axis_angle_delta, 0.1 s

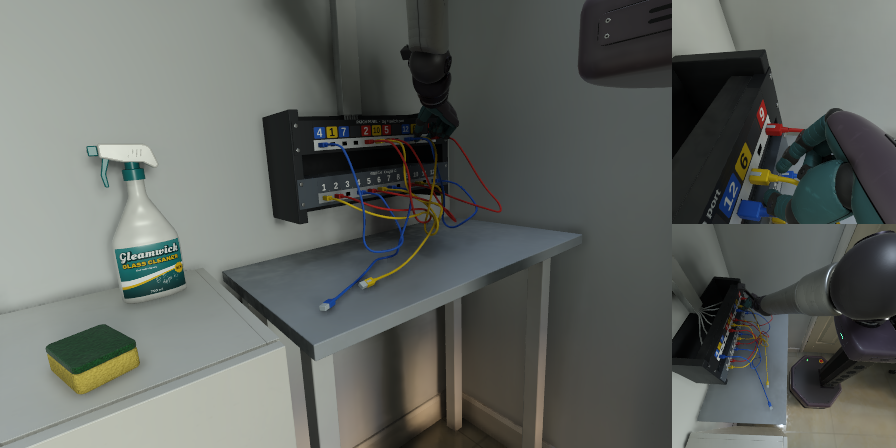R 600 -114 1048, 70 -9 -71, -12 -99 0, 8, tips 16 30 124, 15 63 125, 6 43 74, -10 41 66, -21 39 59. Base. Camera -40 586 1031, 82 -53 -20, -56 -83 -8

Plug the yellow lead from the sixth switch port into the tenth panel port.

position: -0.1 -0.1 0.0; rotation: -0.96 0.26 0.13 0.1; gripper: 0.9; thumb: 0.0 -0.1 0.0; index: 0.0 0.0 0.0; middle: 0.0 0.0 0.0; ring: 0.0 0.0 -0.1; little: 0.1 0.0 -0.1
